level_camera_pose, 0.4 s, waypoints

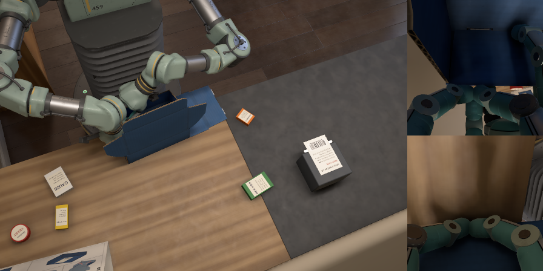R -194 1169 465, -2 100 5, 13 -4 99, 7, tips 0 -13 144, 6 -2 142, -12 7 145. L -209 1097 515, -65 66 -38, 72 37 -58, 0, tips 0 5 146, 6 -6 147, -7 -5 148. Base. Camera 2024, 6 92 39, 100 -6 0
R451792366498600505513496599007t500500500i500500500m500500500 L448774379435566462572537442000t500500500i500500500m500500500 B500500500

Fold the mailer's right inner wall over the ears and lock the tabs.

R451793366498600505514496599000t500503499i493501497m503495499 L448779379436567462573537442049t500469475i463523460m538523459
